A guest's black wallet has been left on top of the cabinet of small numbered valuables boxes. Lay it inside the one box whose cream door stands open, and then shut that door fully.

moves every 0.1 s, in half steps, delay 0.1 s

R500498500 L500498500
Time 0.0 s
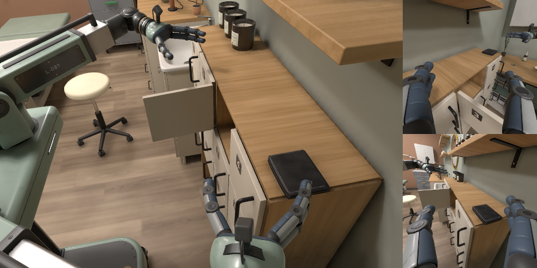C542 R517588311525507597596485476126t500425646i512574647m488574647e479585262 L485588446577515438437504423126t500575645i512426647m488426647e421582466

R500498500498502501500
R501498502496502502500
R502498504492504502500
R502498504490506502500
R503500507485510505500
R503500512477516508500
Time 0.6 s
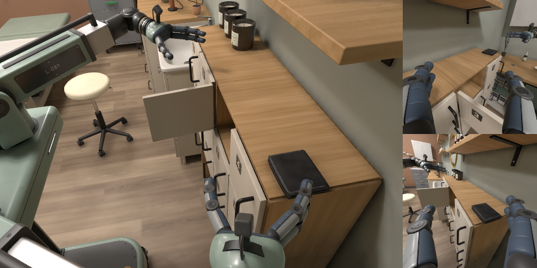C542 R517588311527511596596485475126t500425646i512574647m488574647e478582264 L485588446577515438437504423126t500575645i512426647m488426647e421582466

R507500515467520511500
R506498517462524513500
R508500518461526516500
R509500520461528516500
R509500520462528518500
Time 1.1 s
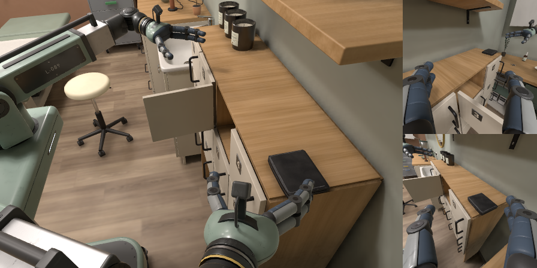C542 R519589314539536585592486464126t500425646i512574647m488574647e472570273 L485588446577515438437504423126t500575645i512426647m488426647e421582466

R510500522462528518500
R510500522463528519500
R513500523465528520500
R513500523466530522500
R514502525467530524500
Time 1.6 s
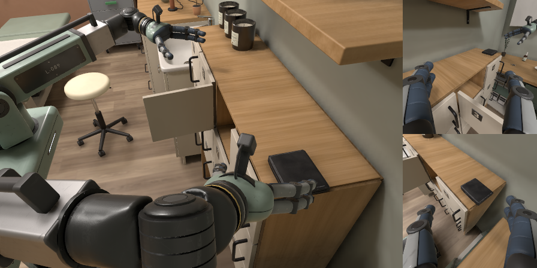C542 R521590318547562563585487450126t500425646i512574647m488574647e470559287 L485588446577515438437504423126t500575645i512426647m488426647e421582466

R514502526469532523500
R515504528472534524500
R516504530473536523500
R519506531476536524500
R520508535480538523500
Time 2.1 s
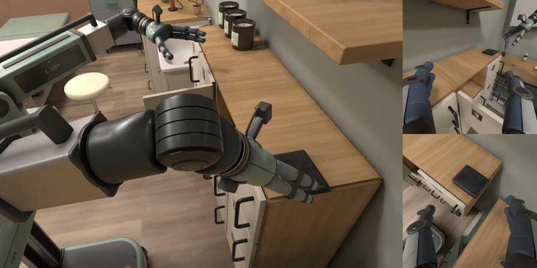C542 R524591323546581537573488433126t500425646i512574647m488574647e474551305 L485588446577515438437504423126t500575645i512426647m488426647e421582466

R524510537485542520500
R525512539491546518500
R527514540496548515500
R531516543500548509500
R534520544504548505500
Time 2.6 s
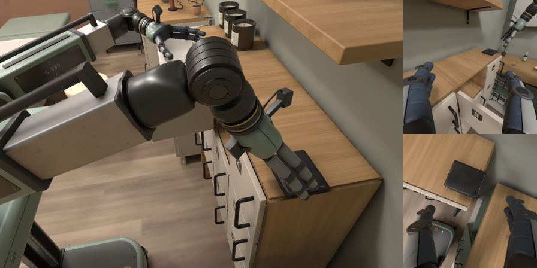C542 R529594330542589516551491414126t500425646i512574647m488574647e481549321 L485588446577515438437504423126t500575645i512426647m488426647e421582466

R535524543506546499500
R536528540507542497500
R537530533506534495500
R538530524504524494500
R530526517503514497500
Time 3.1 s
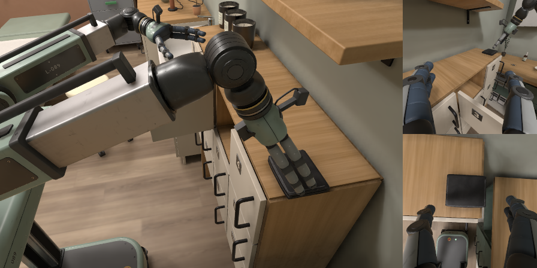C542 R537600339546589506523494403126t500425646i512574647m488574647e486554332 L485588446577515438437504423126t500575645i512426647m488426647e421582466

R521518508
hold
hold
hold
hold
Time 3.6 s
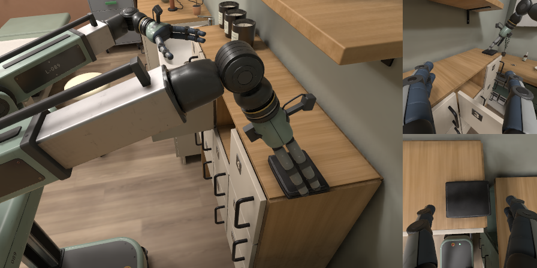C542 R541603340547588504519495402126t500425646i512574647m488574647e488556334 L485588446577515438437504423126t500575645i512426647m488426647e421582466

hold
hold
hold
R499496498
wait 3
R502502499t500501500i500499500m500499500
R508514503t500503501i500498501m500498501
R513530505t500512504i500491503m500491503
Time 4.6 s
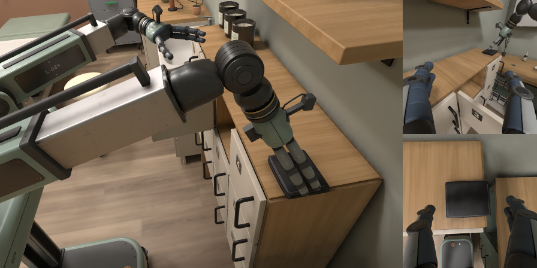C542 R541603340547588504519495402126t500426646i512573647m488573647e488557333 L485588446577515438437504423126t500575645i512426647m488426647e421582466

R519544507t500504501i500497501m500497501
R518548505t500510503i500492502m500492502
R512544503501500497500t500503497i500495498m500495498
R507532501t500506497i500493498m500493498
R503520501t500500498i500494498m500494498
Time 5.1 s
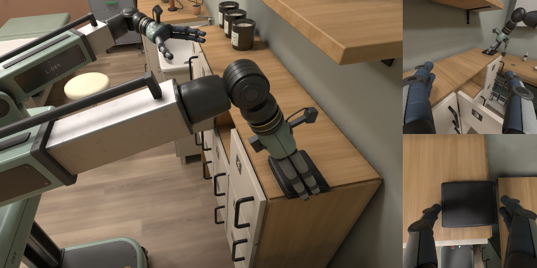C542 R544612341548588505519495402108t500437647i512562648m488562648e490564334 L485588446577515438437504423126t500575645i512426647m488426647e421582466

R502510499500500500500t500491499i500491499m500500499
Rt500504502i500498501m500496501
R500500500t500514502i500493502m500491502
Rt500511501i500498501m500495501
Rt500509501i500493501m500494501
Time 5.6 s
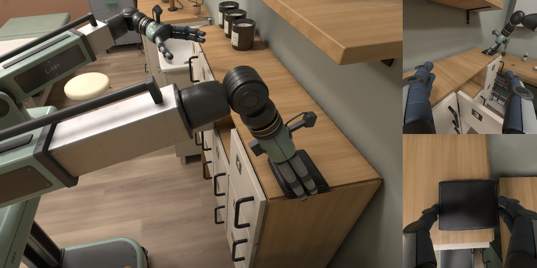C542 R544613341548588504519495402104t500438647i512558647m488559647e491565334 L485588446577515438437504423126t500575645i512426647m488426647e421582466

Rt500509501i500491501m500492501
Rt500510501i500490501m500491501
Rt500512501i500490501m500490501
Rt500513501i500489501m500489501
Rt500514501i500488501m500488501
hold
Rt500516501i500486501m500487501
hold
Rt500518501i500485501m500485501
R497490499
R493472499t500520501i500484501m500484501
R485456496
R475448494t500521501i500484501m500482501
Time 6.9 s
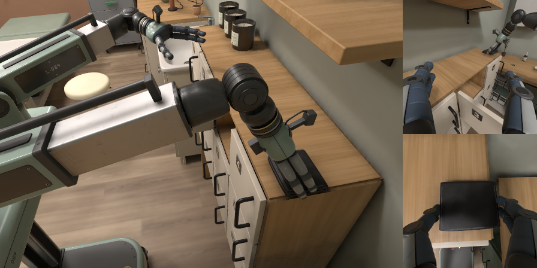C542 R543610341548588504519495402097t500440646i512551648m488559647e490563334 L485588446577515438437504423126t500575645i512426647m488426647e421582466

R473454495t500524500i500488500m500476500
R480470496t500525500i500487500m500475500
Rt500526500i500486500m500474500
R497494499t500527499i500485499
hold
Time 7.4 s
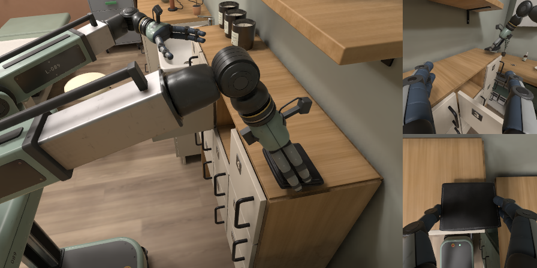C542 R540605340548588505519495402096t500441646i512551648m488558647e487558334 L485588446577515438437504423126t500575645i512426647m488426647e421582466

Rt500529499i500484499m500472499
R498498501 Lt500496500i500505500m500505500
R494498507t500530499i500482499m500471499 Lt500488500i500512500m500512500
R489496514t500531498m500470499 Lt500488500i500512500m500512500
R477494526501498502500t500533498i500481499 Lt500490500i500511500m500511500
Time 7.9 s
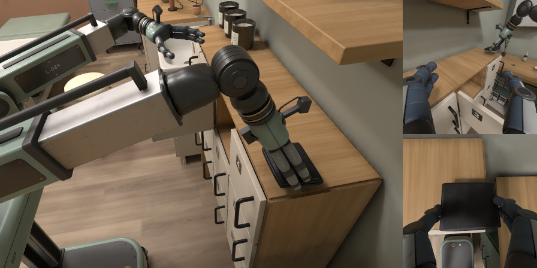C542 R539604341548588505519495402096t500442646i512551647m488558647e486558334 L485588446577515438437504423111t500565646i512437647m488437647e421582466

R464494541499498503500 Lt500493500i500511500m500511500
R445492563499496503500t500534498i500479499m500468499 Lt500494500i500511500m500511500
R430490583500496504500 Lt500495500i500511500m500511500
R418490599500496504500t500535498i500478499m500467499 L498500501501500502500t500494500i500511500m500511500
R414490604498496505500 L498500501504502505500t500493500i500511500m500511500
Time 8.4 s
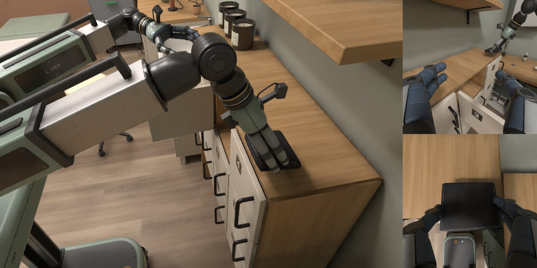C542 R528603355546589505521495402095t500442646i512551647m488558647e477557345 L485588446577515438437504423086t500556646i512452647m488452647e421582466

R413492606 L496502500506502508500t500492500i500511500m500511500
R413494606499496503500 L496502500510502511500t500491500i500512500m500512500
R413500606499496503500 L494506501515504517500t500491500i500512500m500512500
R413506608499494503500 L492508502522506525500t500491500i500512500m500512500
R418514608498494501500 L489512501528508531500t500491500i500513500m500513500
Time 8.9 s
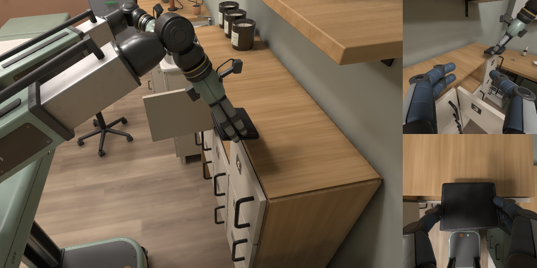C542 R509603377544590505524494403095t500442646i512551647m488558647e462556363 L484589446573527438435504424057t500543646i512469647m488469647e422577466

R422524607499496498500 L487514501530510532500t500489500i500513500m500513500
R429542603501496497500 L487516501531510534500t500488500i500506500m500506500
R440562598500496496500 L487516501531510534500t500487499i500505499m500505499
R457584588504496494500 L486516502533510533500t500487499
R473604576503498492500 L485518500533512533500t500497499i500504499m500504499
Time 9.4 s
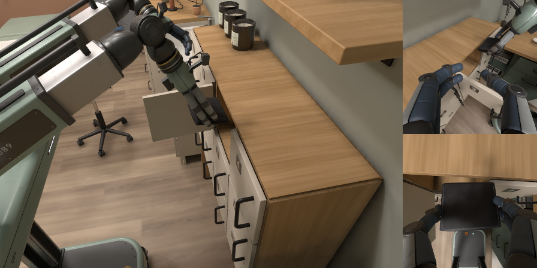C542 R496613398546588506527492404095t500442646i512551647m488558647e449565379 L481594447559556442429503430028t500526646i512481646m488481646e427566465

R491618561506498489500 L485518500535512532500t500490496i500510497m500510497
R505624548507498486500 L483522501534514531500t500498500i500501500m500501500
R515628537509498485500 L483524501534514531500t500489497i500506498m500506498
R522628529508498483500 L478528501535516528500t500501502i500496502m500496502
R532628522506500484500 L476534500535518528500t500498500i500501500m500501500
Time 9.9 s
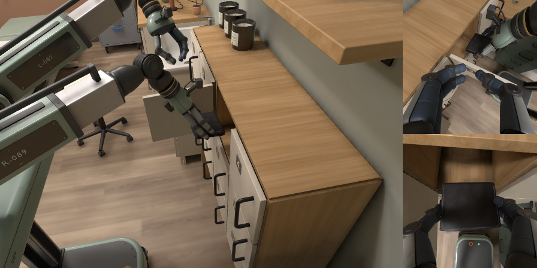C542 R496638409554583510527494404095t500442646i512551647m488558647e445588385 L477599447539580454422503438013t500516643i512487645m488487645e434559460

R541622521507500486500 L470544501533522524500t500503502i500495502m500495502
R555606519506500489500 L462562498527528521500i500497501m500497501
R566582518 L455580494521532517500
R576552516 L457592483510528511500
R579528514 L464598475503520505500
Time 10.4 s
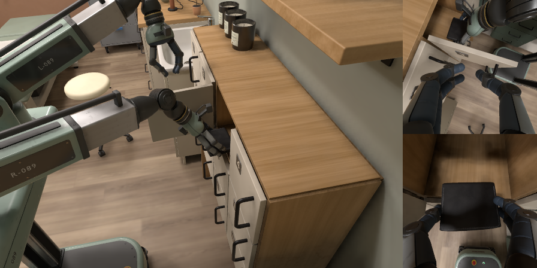C542 R508659413560579512526495404095t500442646i512551647m488558647e453608389 L468613447519591465411501454020t500519645i512483647m488483647e437564455

R581510513 L477586473
R580504511 L486568480
R576502511 L495540489
R569504510 L497520495
R552506507
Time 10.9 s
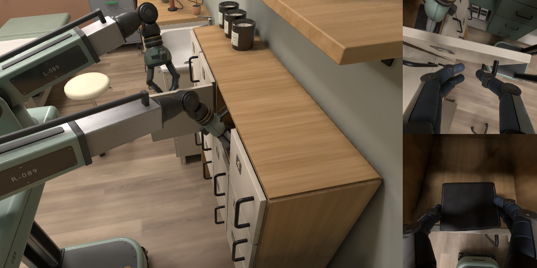C542 R524661416560579513526495404095t500442646i512551647m488558647e468610393 L465627443517591463409500458020t500519645i512483647m488483647e434575452

R536510506t500529500i500483500m500474500
R519508502t500511501i500494500m500490501
Rt500499500i500501500m500501500
Rt500497500i500503500m500503500
Rt500496500i500505500m500504500
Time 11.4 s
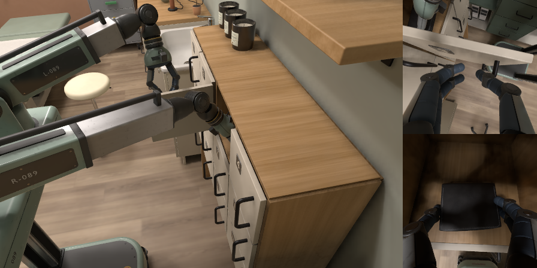C542 R529663417560579513526495404100t500439646i512552647m488561647e472611394 L465627443517591463409500458020t500519645i512483647m488483647e434576452

Rt500485499i500520500m500510501
Rt500485499i500522499m500510501
Rt500492500i500518498m500509500
Rt500501500i500503499m500501499
Ri500497500
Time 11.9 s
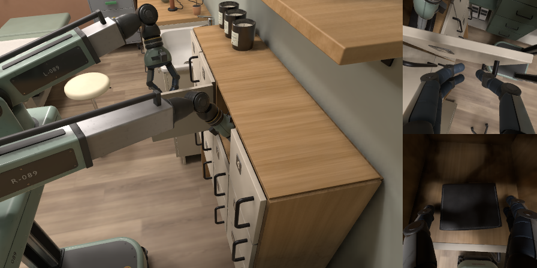C542 R529663417560579513526495404126t500426645i512574646m488573647e472611394 L465627443517591463409500458020t500519645i512483647m488483647e434576452

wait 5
L501496497
hold
hold
hold
R482492495
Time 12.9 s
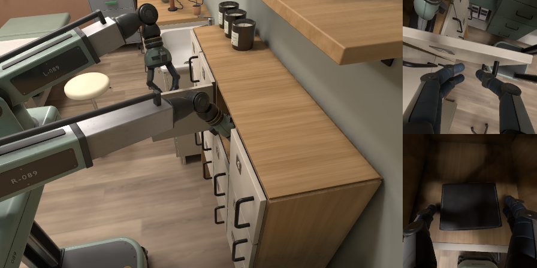C542 R529663417560579513526495404125t500428645i512571647m488571646e472611394 L465627443517591463409500458020t500519645i512483647m488483647e434575452

R464486488
R444484484
R434488480
R425492482
R416494479501500502500
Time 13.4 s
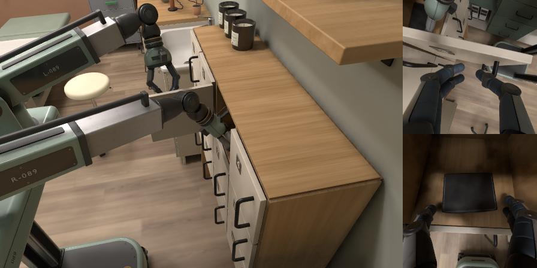C542 R518661414561579513526495404125t500428645i512571647m488571646e462609390 L465626443517591463409500458020t500519645i512483647m488483647e434575452

R402490475500500504500
R392482466500500509500
R391464451497502517500
R401448433495502527500 L499498498
R425436414494500529500 L501498488498494501500
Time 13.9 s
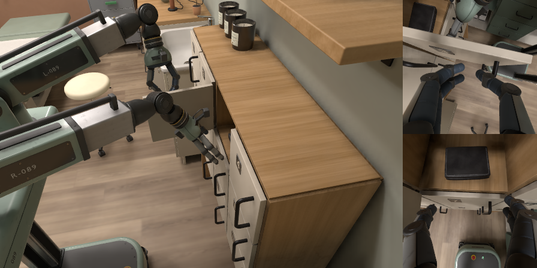C542 R497656406554583511526496404125t500428645i512571647m488571646e446603382 L465626443517591463409500458020t500519645i512483647m488483647e434575452

R450430397496498528500 L503498477498486501500
R476426386497498523500 L504500461498476501500
R495426379499498516500 L508500446500468500500
R509428377501498511500 L515500432500462500500
R520430376501496506500 L524498418500456500500
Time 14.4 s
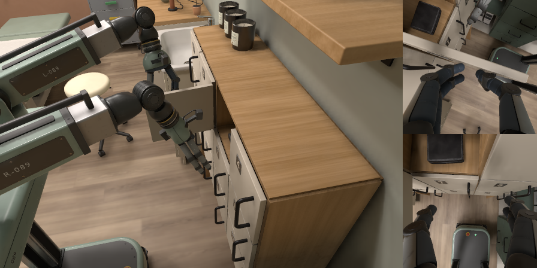C542 R491642383541591511528499404125t500428645i512571647m488571646e445588363 L467627435523591466417500444020t500519645i512482647m488482647e432576443

R526432376501496502500 L536498411499454498500
R530434378502496499500 L549498407499452498500
R528440388502496499500 L565498408497452499500
R526446404 L577498414497452499500
R521460426500498500500 L586498425497452497500
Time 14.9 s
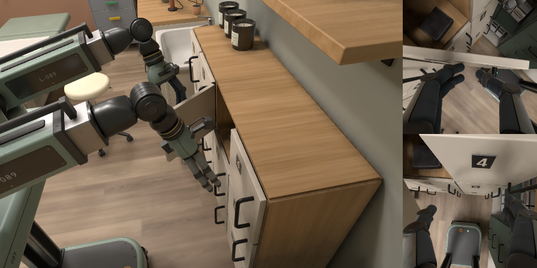C542 R497629360540591513531501405125t500428645i512571647m488571646e449578343 L478627417533591475441499419020t500519645i512482647m488482647e434576424

R516472449 L592498438498452496500
R509484472 L591498454498452496500
L585498465499454498500
L573500477499458498500
L560500486499464498500
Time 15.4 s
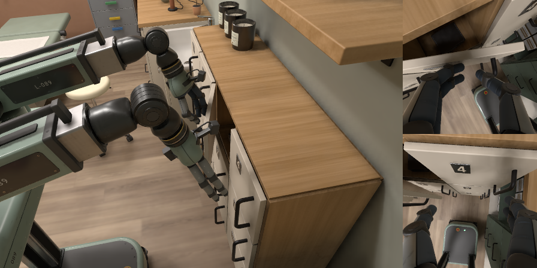C542 R499625353540591514531500405125t500428645i512571647m488571646e451575338 L496627408540590487471499404020t500519645i512482647m488482647e447576412

L547500492501470497500
L536498497501476497500
L525498497499484498500
L519498498499488498500
hold
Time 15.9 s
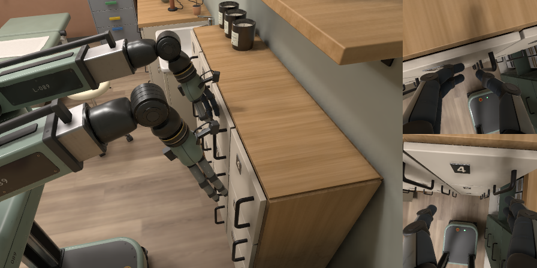C542 R499625353540591513531500405125t500428645i512571647m488571646e451575338 L504627407543590494487499401020t500519645i512482647m488482647e453576408

hold
L501498502
hold
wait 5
L477488497t500512500i500488500m500488500
L453474493t500524500i500476500m500476500
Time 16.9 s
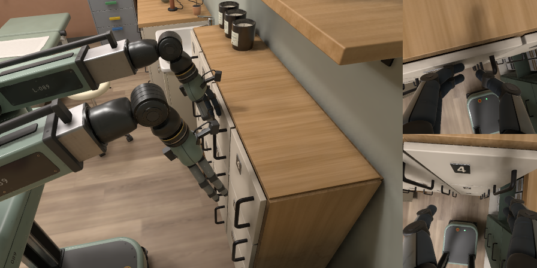C542 R499625353540591513531500405125t500428645i512571647m488571646e451575338 L504626407544590494488499401024t500521645i512480647m488480647e453576408

L429454489501500502500t500523500i500477500m500477500
L418442485
L425440486500500504500
L441450487
L466468494
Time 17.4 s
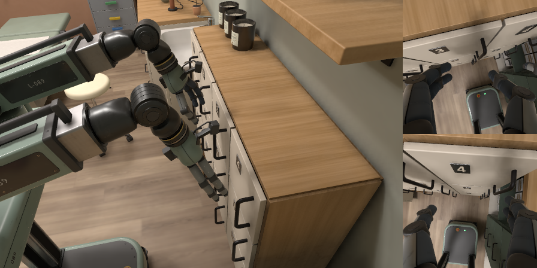C542 R499625353540591513531500405125t500428645i512571647m488571646e451575338 L489616404542590495488499401069t500544645i512458647m488458647e439568405

L483484497m500499500
hold
hold
hold
hold
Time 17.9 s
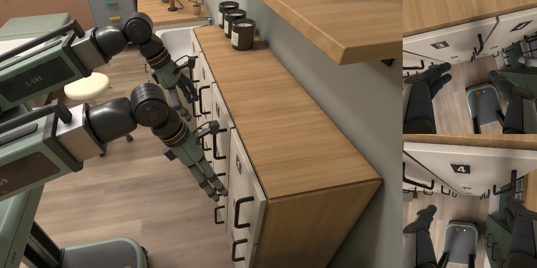C542 R499625353540591513531500405125t500428645i512571647m488571646e451575338 L487614404542591494488499401069t500544645i512458647m488458647e438567405

hold
hold
hold
hold
L500498500
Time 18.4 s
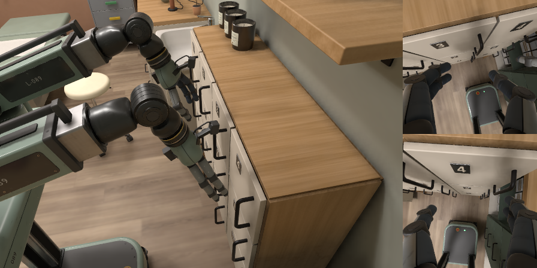C542 R499625353540591513531500405125t500428645i512571647m488571646e451575338 L487614404542591494488499401069t500544645i512458647m488457647e438567405

done
